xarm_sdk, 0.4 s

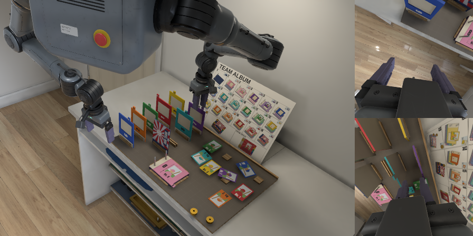R 432 -196 179, 0 1 -100, 82 -57 -1, 30. L 93 84 165, 17 -3 -98, -22 -98 0, 94. Base. Camera -803 -502 1053, 76 24 -60, 36 -93 8
right.set_servo_cartesian([431.9, -196.4, 178.6, -179.5, -0.5, 55.3])
right.set_gripper_position(269)
left.set_servo_cartesian([93.3, 84.4, 165.1, -179.7, -10.0, -12.6])
left.set_gripper_position(850)
base.move(0.0, 0.0, 0.0)

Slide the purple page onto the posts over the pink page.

right.set_servo_cartesian([467.6, -183.3, 143.0, -179.9, -12.4, 64.6])
left.set_servo_cartesian([92.8, 84.6, 164.9, -179.8, -9.9, -12.6])
base.move(0.0, 0.2, 0.0)
